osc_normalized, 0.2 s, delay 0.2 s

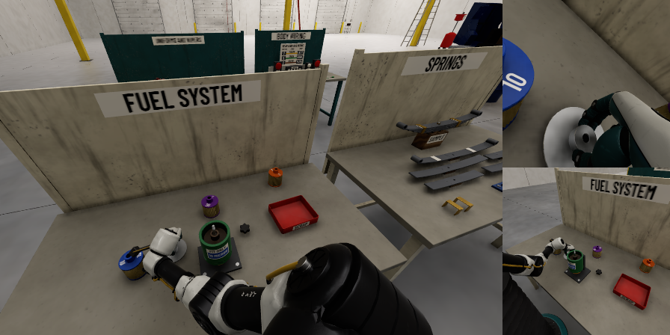R 594 -244 26, 0 0 -100, 86 -50 0, 30, tips 14 25 124, 24 69 125, 6 70 125, -10 43 56, -22 42 51. Base. Camera 44 -73 806, 48 -64 -60, -80 -60 0

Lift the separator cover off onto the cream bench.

[0.000, 0.000, 0.000, 0.000, 0.000, 0.000, 0.23, 0.006, -0.026, 0.001, 0.002, 0.033, 0.001, 0.000, 0.033, 0.001, 0.000, 0.000, 0.000, 0.000, 0.000, 0.000, 0.000, 0.000, 0.000]
